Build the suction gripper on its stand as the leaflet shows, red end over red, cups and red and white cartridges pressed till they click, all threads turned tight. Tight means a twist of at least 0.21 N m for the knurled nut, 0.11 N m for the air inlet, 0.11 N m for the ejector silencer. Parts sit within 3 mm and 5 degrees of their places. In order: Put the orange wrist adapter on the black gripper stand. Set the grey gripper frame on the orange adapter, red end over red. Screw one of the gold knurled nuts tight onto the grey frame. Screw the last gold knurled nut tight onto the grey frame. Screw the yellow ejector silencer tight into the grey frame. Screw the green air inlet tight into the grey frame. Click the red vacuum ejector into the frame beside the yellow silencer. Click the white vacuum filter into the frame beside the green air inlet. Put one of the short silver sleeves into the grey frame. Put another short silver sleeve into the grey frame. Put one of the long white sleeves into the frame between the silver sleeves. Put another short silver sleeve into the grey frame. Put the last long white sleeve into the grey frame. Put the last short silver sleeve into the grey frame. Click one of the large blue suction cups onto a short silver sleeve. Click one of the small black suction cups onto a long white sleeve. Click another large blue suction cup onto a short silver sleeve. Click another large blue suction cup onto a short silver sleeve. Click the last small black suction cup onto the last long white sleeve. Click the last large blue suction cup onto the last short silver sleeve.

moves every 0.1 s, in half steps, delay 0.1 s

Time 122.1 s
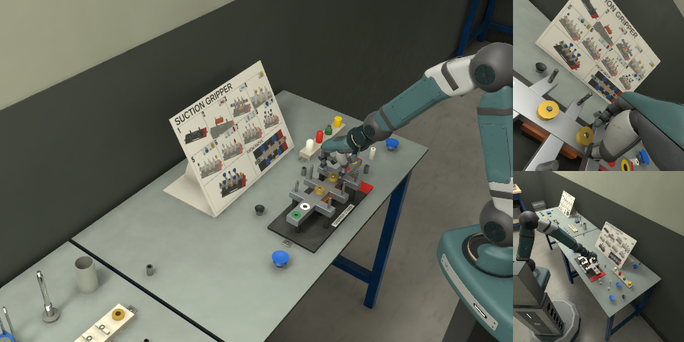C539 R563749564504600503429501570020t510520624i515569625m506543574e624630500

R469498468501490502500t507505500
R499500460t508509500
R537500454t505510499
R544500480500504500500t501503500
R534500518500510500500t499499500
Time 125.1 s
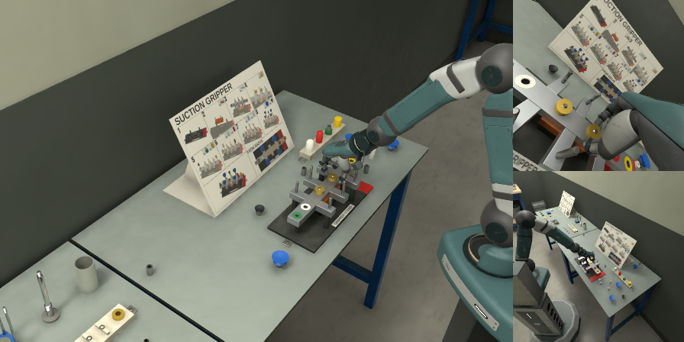C539 R565748559505600507424499565015t518526624i515570625m506543574e625629497

R499500498513476491500t497497500
R501500497515476490500
R499500496515478490500
R499502496513478491500t499499500
R498500497513480491500
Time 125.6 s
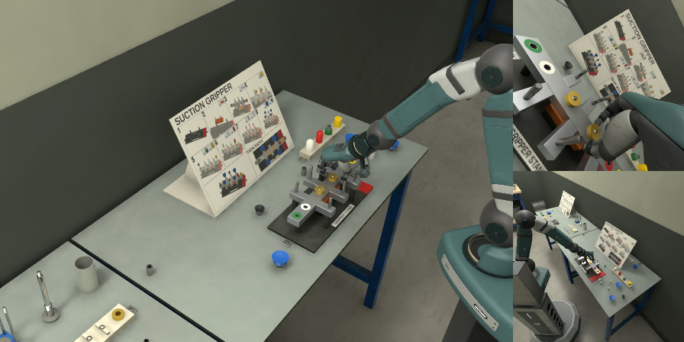C539 R565749559511597522412499547018t516524624i515570625m506543574e625629496

R499500498508486494500
hold
hold
R498500501t500504500i500495500
hold
Ri500495500
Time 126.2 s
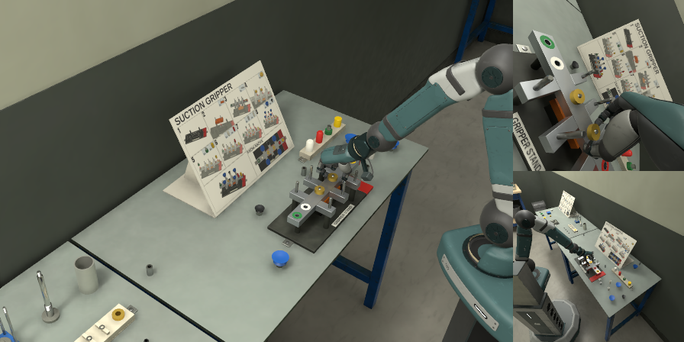C539 R564749559512595528408500540018t515524624i515570625m506543574e625629496

Rt500503501i500499500
Rt500499500i500498499
Rt501513497i502484496m500500499
Rt502526490i504471489m500500497
Rt504536484i506463482
Rm500500497
Rt506536484i507464482m500500497
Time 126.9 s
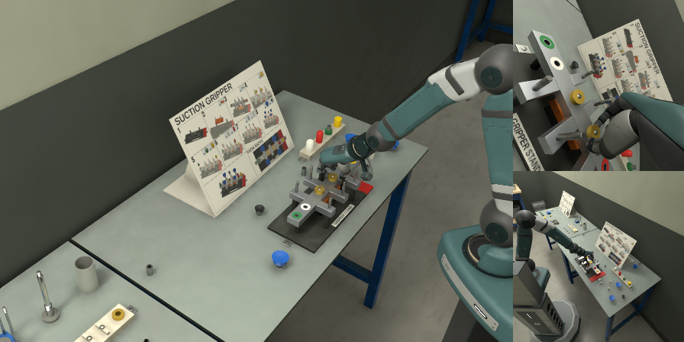C539 R564749559512595528408500540010t514529624i515565625m506543571e624629496

Rm500500497
Rt506535484m500500497
hold
Rm500500497
hold
Rm500500497
hold
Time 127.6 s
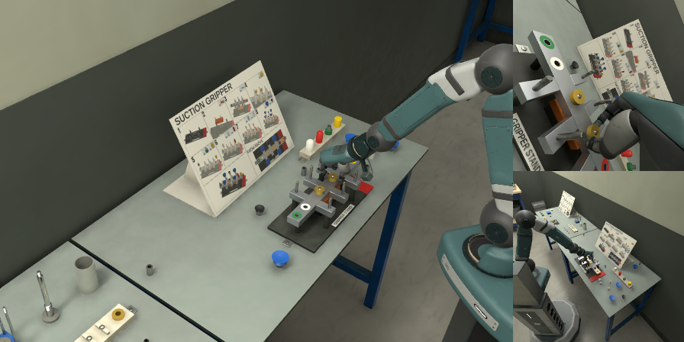C539 R564749559512595528408500540009t514529624i516564625m506543565e624629496

hold
R502498503494512506500t507535484m500501499
R502498503487524513500
R503498505484530516500
R505498504484530516500
R505498504485530517500t511536484i506465483m500501499
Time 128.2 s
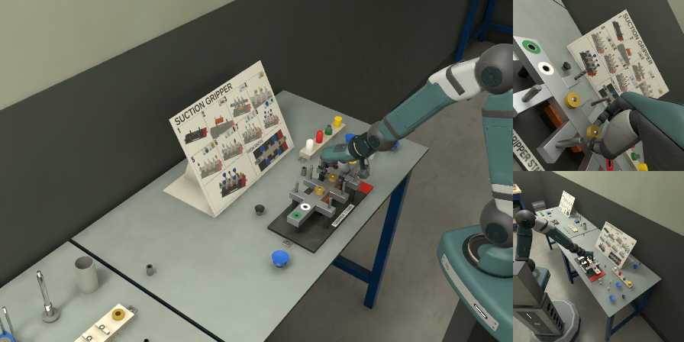C539 R564749559508598519415497552010t511529624i517564625m506544563e625629496

R506498506485530517500
R507498507487530516500
R508498509487528516500
R508498509485530517500
R510498508485530517500
